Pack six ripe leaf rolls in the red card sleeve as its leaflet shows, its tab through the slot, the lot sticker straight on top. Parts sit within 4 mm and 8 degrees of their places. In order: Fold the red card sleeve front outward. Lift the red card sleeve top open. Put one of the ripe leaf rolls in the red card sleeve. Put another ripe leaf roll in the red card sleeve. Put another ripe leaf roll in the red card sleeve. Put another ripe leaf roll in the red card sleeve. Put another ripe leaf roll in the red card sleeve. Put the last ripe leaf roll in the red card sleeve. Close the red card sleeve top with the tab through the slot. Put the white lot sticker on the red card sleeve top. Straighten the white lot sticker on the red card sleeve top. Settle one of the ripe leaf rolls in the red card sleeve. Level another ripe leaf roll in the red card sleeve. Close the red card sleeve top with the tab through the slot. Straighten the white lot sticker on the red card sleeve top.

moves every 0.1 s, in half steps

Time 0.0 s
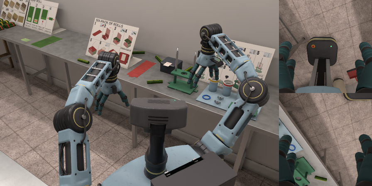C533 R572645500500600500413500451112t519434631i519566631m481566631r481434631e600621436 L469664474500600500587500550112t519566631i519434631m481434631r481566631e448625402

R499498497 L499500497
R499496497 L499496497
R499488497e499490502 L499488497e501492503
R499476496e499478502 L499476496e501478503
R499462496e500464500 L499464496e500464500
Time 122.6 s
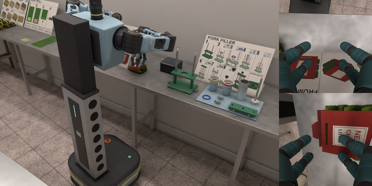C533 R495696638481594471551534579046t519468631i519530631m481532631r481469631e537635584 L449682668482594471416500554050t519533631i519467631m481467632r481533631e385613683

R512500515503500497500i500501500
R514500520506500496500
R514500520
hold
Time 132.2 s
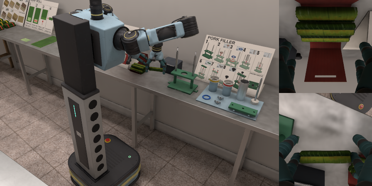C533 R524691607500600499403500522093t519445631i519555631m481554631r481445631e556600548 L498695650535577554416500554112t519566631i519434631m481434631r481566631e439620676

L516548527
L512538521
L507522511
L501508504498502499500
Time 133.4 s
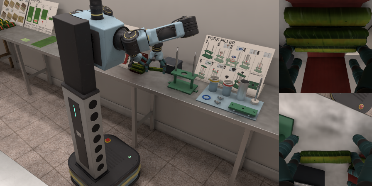C533 R524691608500600499403500522093t519445631i519555631m481554631r481446631e556600548 L500702654535577554416500555103t519559631i519440632m481445633r481556633e438623676

Lm500501499r500499499
Rr500503501 Lt500492502i500512503m500509502r500491502
Lt500478503i500532504m500529502r500471502
Lt500497499i500500499m500500499r500500499
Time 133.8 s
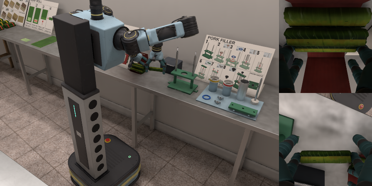C533 R524691608500600499403500522093t519445631i519555631m481554631r481446631e556600548 L500702654535577553416500555100t519558632i519442633m481453633r481547633e438623676

Rm500497500 Lt500493501i500512502m500508500r500492500
Rr500503500 Lt500481502i500532502m500521497r500479497
Rm500498500 Lt500474502i500544500m500535495r500464495
Lt500479502i500535501m500523497r500477497
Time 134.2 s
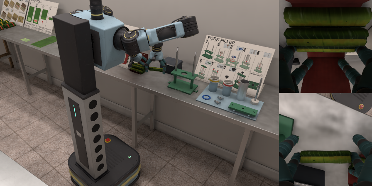C533 R524691608500600499403500522093t519445631i519555631m481554631r481446631e556600548 L500702654535577553416500555093t519554632i519446633m481474632r481526632e438623676

Lt500477499i500532497m500509496r500491496
Lt500483499i500521498m500492500r500508500
Rr500502500 Lt500489499i500514498m500485501r500515501
Lt500494500i500510500m500483502r500517502
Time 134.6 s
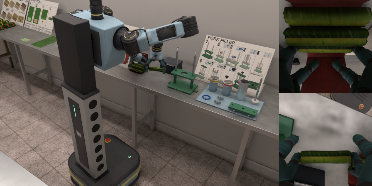C533 R524691608500600499403500522093t519445631i519555631m481555631r481446631e556600548 L500702654535577553416500555083t519549631i519449632m481477630r481523630e438623676

Lt500497500i500507500m500486501r500514501
Lt500498500i500505500m500489500r500511500
Lt500499500i500503500m500492500r500508500
L496498499i500502500m500494500r500506500
